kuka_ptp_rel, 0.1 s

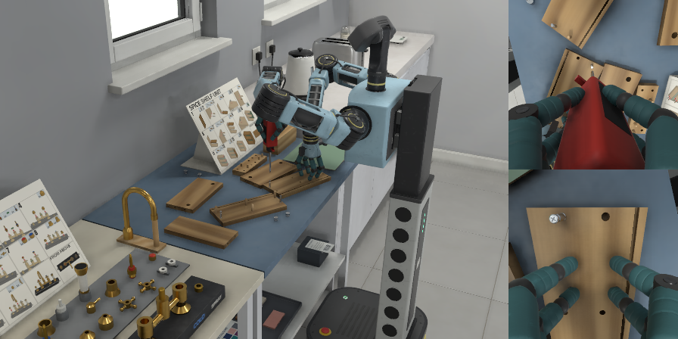R joints 99 19 -114 125 -96 68 131, 289 -23 851, 0 0 -100, -90 43 0, 30, tips 18 -23 131, 19 24 131, -19 24 131, -19 -23 131. L joints 125 44 -107 119 -65 83 70, 387 121 1048, 3 -4 -100, 100 0 3, 15, tips 21 16 129, 19 -15 129, -19 -15 129, -19 19 131. Torso joints 671. Base. Camera -466 1940 1869, 41 -81 -43, -89 -45 0

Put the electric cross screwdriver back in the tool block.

R: GRIP(30.7)
R: SET_index({index_x 0.0, index_y -1.5, index_z 0.3})
L: GRIP(0.3)
